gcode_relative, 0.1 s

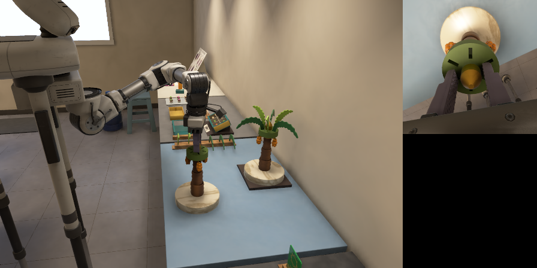R 567 -292 230, 0 -1 -100, -53 -85 0, 35. Base. Camera 204 -1087 674, 39 82 -41, 90 -43 0

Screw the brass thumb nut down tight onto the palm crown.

G91 G1 X0.1 Y0.0 Z0.0 A0.0 B0.4 C11.3 S35.1
